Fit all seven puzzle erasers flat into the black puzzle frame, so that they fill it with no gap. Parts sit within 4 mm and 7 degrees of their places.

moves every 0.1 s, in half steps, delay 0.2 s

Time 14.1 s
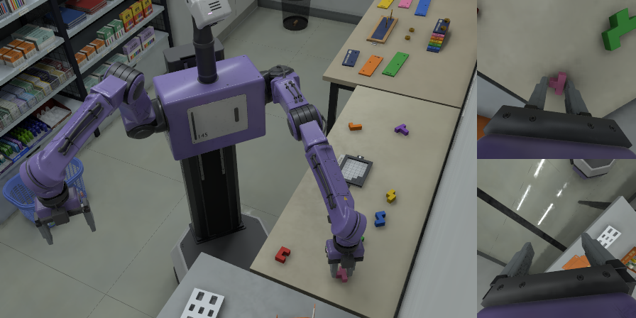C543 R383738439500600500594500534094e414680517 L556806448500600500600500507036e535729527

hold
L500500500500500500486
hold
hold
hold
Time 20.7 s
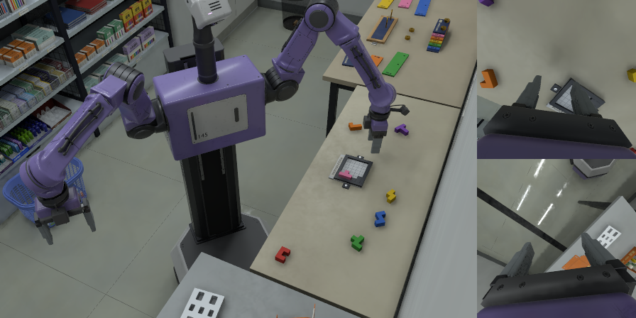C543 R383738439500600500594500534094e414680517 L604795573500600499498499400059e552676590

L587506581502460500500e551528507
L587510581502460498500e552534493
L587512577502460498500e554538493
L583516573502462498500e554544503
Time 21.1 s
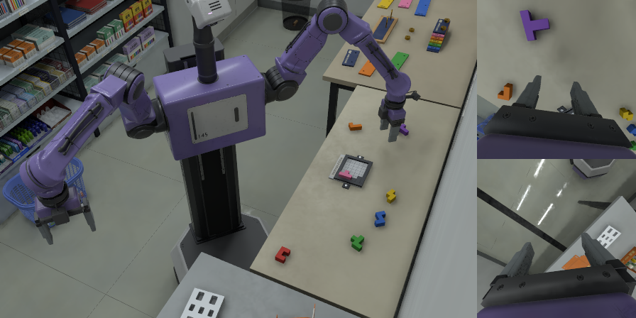C543 R383738439500600500594500534094e414680517 L620796587499600499524499403059e561680594

L572518566502466500500e551542511
L555520553502474500500e543538507
L536518536500482500500e530528496
L517514517e517518489
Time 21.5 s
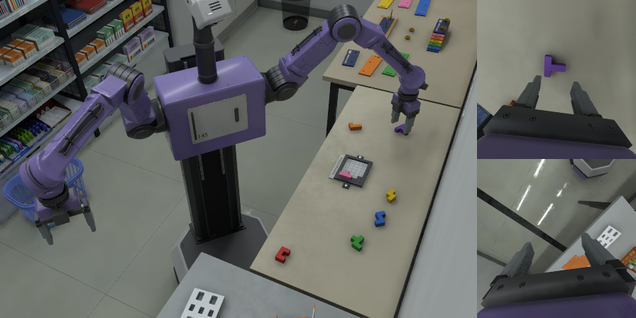C543 R383738439500600500594500534094e414680517 L636799601499600500547500412059e573689595

L506508504
hold
hold
hold
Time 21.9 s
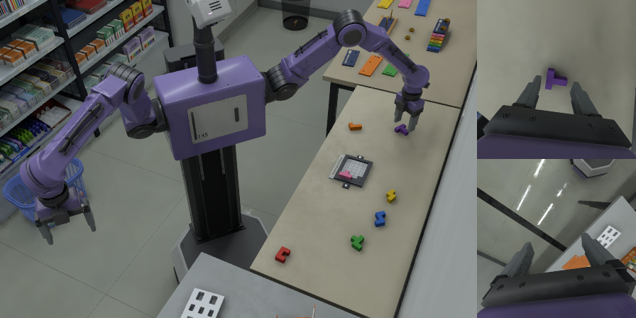C543 R383738439500600500594500534094e414680517 L638801603499600500550500414059e575692593

L498514500
L498528500500500498492
L498530500
L500522500
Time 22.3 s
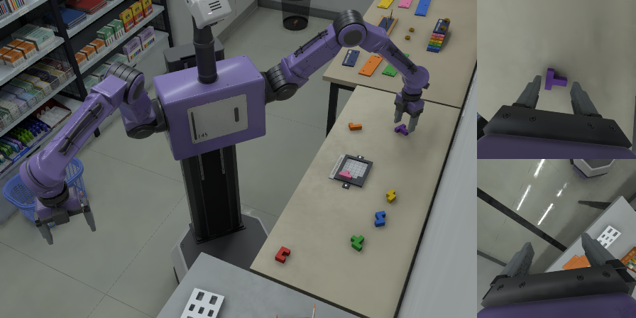C543 R383738439500600500594500534094e414680517 L638803603500600500550500414051e576693594

hold
hold
hold
L500500498500500500486
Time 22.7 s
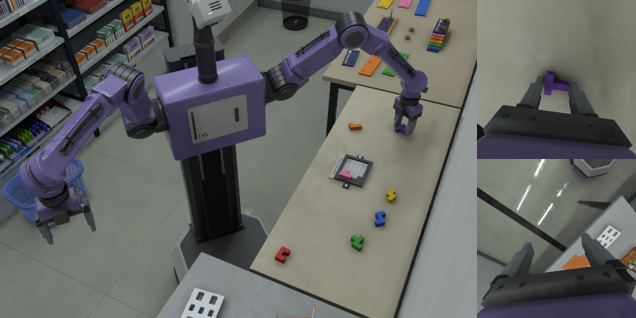C543 R383738439500600500594500534094e414680517 L638806603500600500550499414051e577694594

hold
L500500500
hold
L500500500500500500494
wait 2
L500484500
L496470498
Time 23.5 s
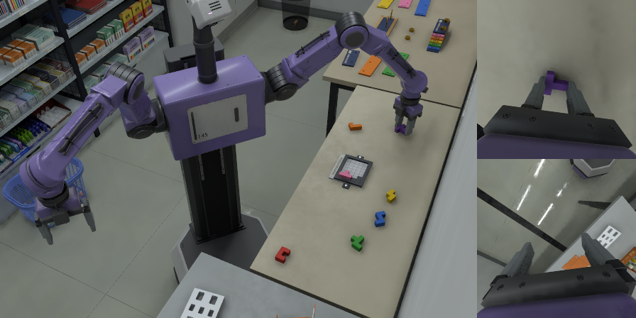C543 R383738439500600500594500534094e414680517 L638806603500600500550499414042e577694594

L483458485500494500500
L462456468500488502500
L439458448500482500500e443454453
L420462431500478500500
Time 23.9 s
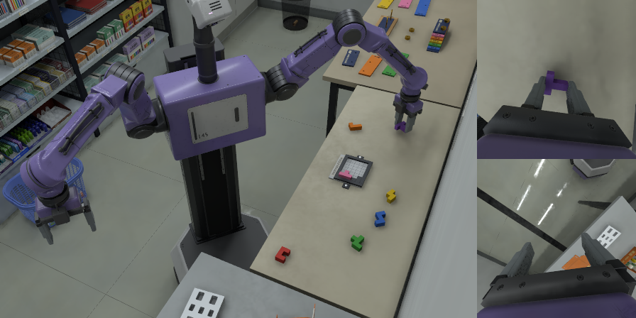C543 R383738439500600500594500534094e414680517 L636801602501600500552499415042e574691593

L407472420500476500500
L403480418500476502500
L403488418500476502500
L403494418500474502500e423476447
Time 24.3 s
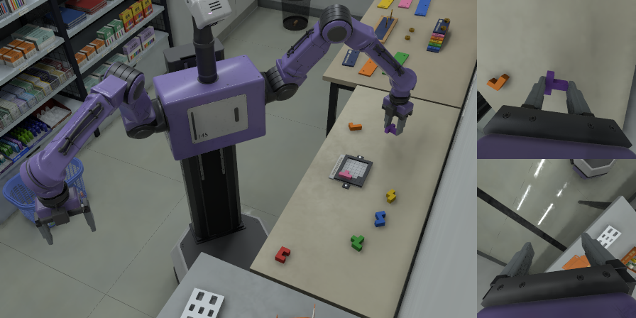C543 R383738439500600500594500534094e414680517 L619794587501600500565499424042e559681582

L403498416500474502500e421482447
L403502416498474502500e421488451
L403506416498476502500
L403510416498476502500
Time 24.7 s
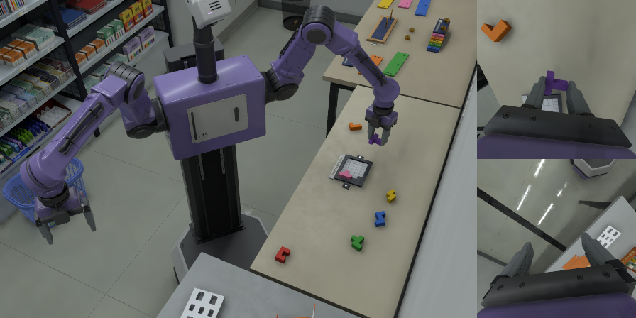C543 R383738439500600500594500534094e414680517 L602793572501600500576499435042e544677572

L405514420498476502500
L411518425498476502500e434506466
L428520438498480500500e448508471
L447520453500486500500
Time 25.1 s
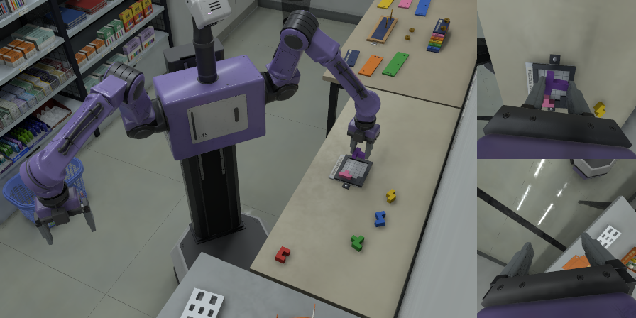C543 R383738439500600500594500534094e414680517 L585796558501600500585499448042e530677565

L470516472
L487512489
hold
hold
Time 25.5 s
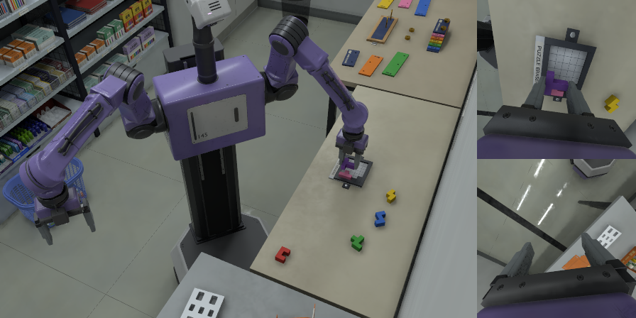C543 R382738439500600500594500534094e414680517 L578799552501600501588499453042e526678562

L500500500
hold
hold
hold
L500502500
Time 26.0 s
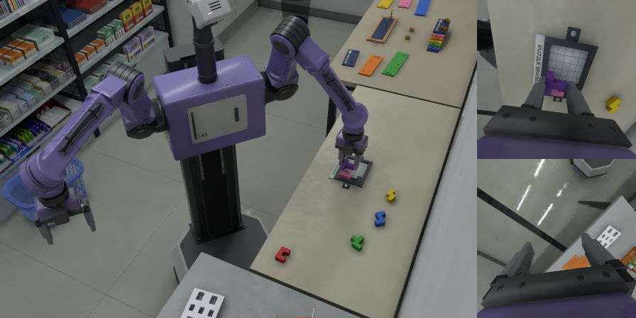C543 R383738439500600500594500534094e414680517 L578799552501600500588499453042e526678562

L498502498500498500500
L498506498
L498510500
L500512500
L500514500
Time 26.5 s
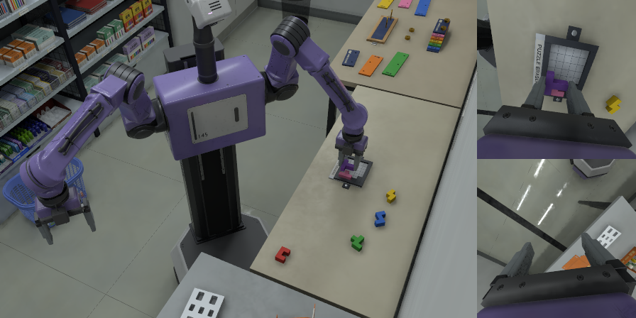C543 R383738439500600500594500534094e414680517 L578800551501600500589499454042e527679561

L500514500
L500514500
L500512500
L500512500
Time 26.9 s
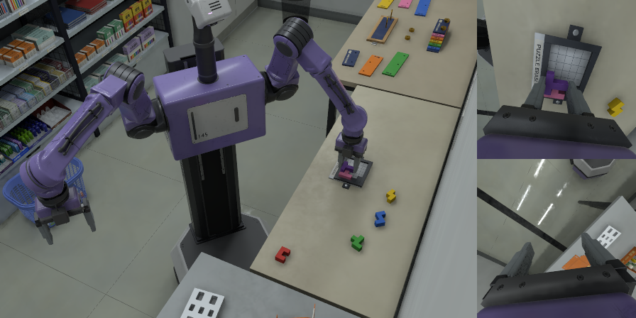C543 R383738439500600500594500534094e414680517 L578803551501600500589499454042e530679561

L500510502
L500506502
hold
hold
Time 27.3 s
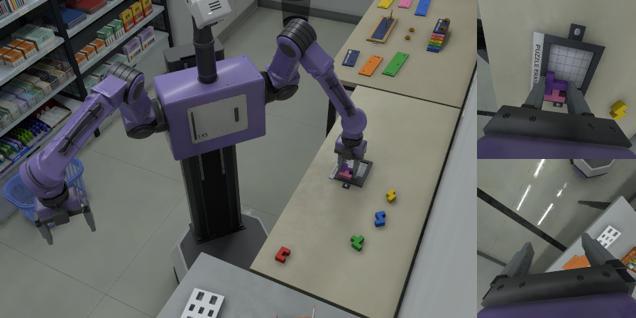C543 R383738439500600500594500534094e414680517 L578805551501600500589499454042e532680560

L500502500500500500510
L500502500500500500506
hold
hold
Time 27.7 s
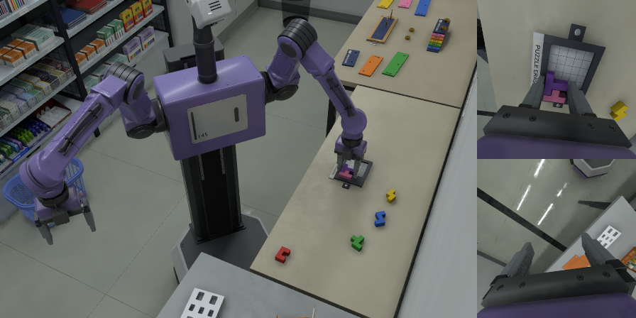C543 R383738439500600500594500534094e414680517 L578805551501600500589499454048e532680560

L500492500
L500478500
L499466490500502500500
L498464468500506500500
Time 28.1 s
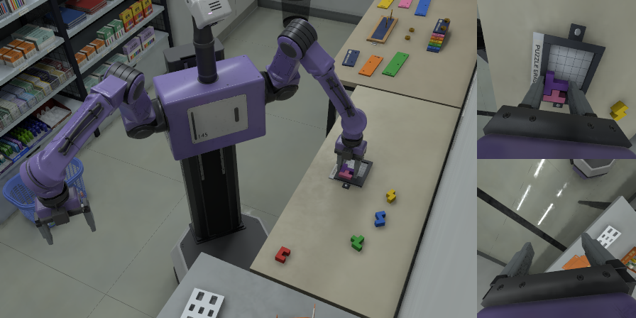C543 R383738439500600500594500534094e414680517 L578804551501600500589499454048e531679561

L496468440500510500500e463506486
L495474412500512500500e466514476
L493482394500514502496e476520469
L493486386500514502500e499516476
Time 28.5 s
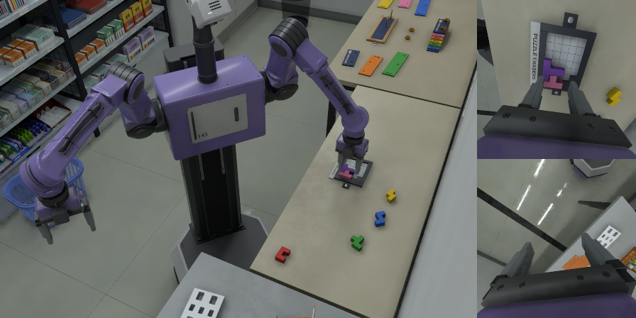C543 R383738439500600500594500534094e414680517 L577797542501600500586499449048e524680559

L495490386500514500500e510516475
L495494386498516500500e518518475
L495498386498516500500e524522470
L493502384498516500500
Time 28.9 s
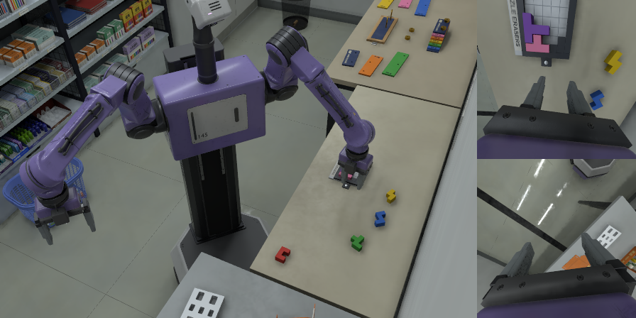C543 R383738439500600500594500534094e414680517 L576795524501600501582500443044e523682555

L493504384498514500500
L493508384498514500500
L495510388498514500500
L495514392500516500500
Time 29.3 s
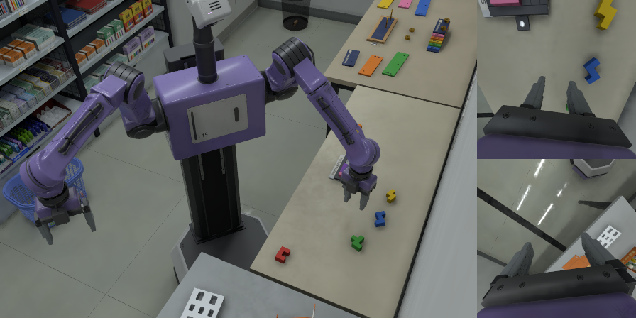C543 R383738439500600500594500534094e414680517 L575796500500600500575500434044e528689547

L496518404500514500500e515556455
L495520424498510500500e512550463
L497520450498506500500
L499514476
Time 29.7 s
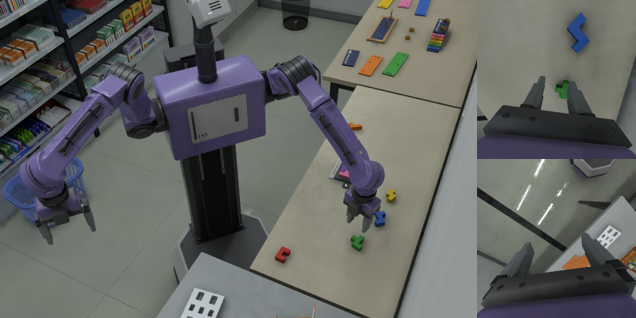C543 R383738439500600500594500534094e414680517 L574799482500600501569500428044e531699539

L500508492498502500500
hold
hold
hold
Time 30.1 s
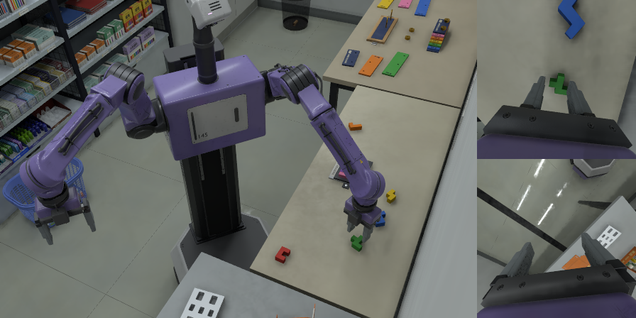C543 R383738439500600500594500534094e414680517 L574801479500600500568500427044e532702537

L502516500
L502530502500500500492
L502532502
L500522500
hold
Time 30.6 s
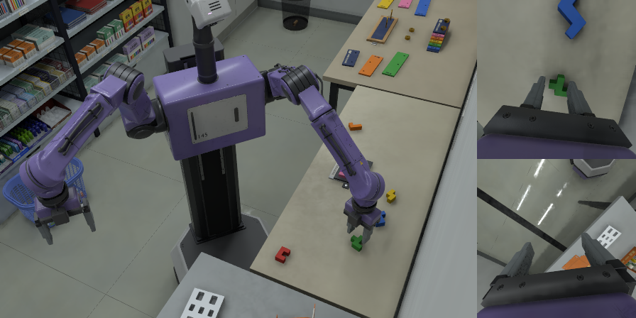C543 R383738439500600500594500534094e414680517 L574804479500600500568500427035e532703536

hold
hold
L500500502500500500486
hold
